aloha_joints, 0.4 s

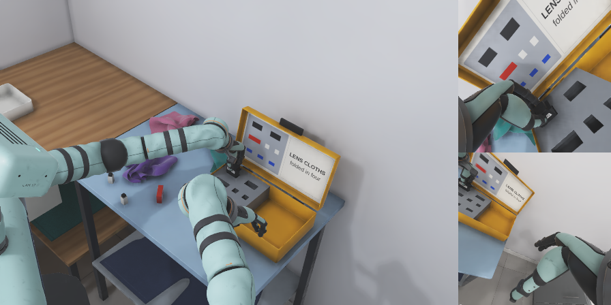R joints 108 52 -78 109 -139 98 -127, 516 -58 1083, 0 0 -100, 100 0 0, 81, tips 13 -10 103, 18 89 104, 3 90 105. L joints 66 36 -28 48 51 -79 60, 715 336 894, 0 0 -100, -92 -39 0, 15, tips 13 -23 104, 18 -50 106, 3 -51 105. Torso joints 237. Base. Camera 159 -637 1910, 36 66 -65, 90 -44 6
[1.149, 0.623, -0.481, 0.838, 0.889, -1.377, 1.051, 0.18, 0.013, -0.023, 0.104, 0.018, -0.050, 0.106, 0.003, -0.051, 0.105, 1.885, 0.902, -1.358, 1.899, -2.426, 1.713, -2.212, 1.00, 0.013, -0.010, 0.103, 0.018, 0.089, 0.104, 0.003, 0.090, 0.105, 0.237, 0.000, 0.000, 0.000]

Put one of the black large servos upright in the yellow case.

[1.152, 0.617, -0.483, 0.816, 0.878, -1.349, 1.049, 0.00, 0.017, -0.044, 0.097, 0.017, -0.035, 0.100, 0.003, -0.046, 0.104, 1.885, 0.902, -1.358, 1.899, -2.426, 1.713, -2.212, 1.00, 0.013, -0.010, 0.103, 0.018, 0.089, 0.104, 0.003, 0.090, 0.105, 0.237, 0.000, 0.000, 0.000]
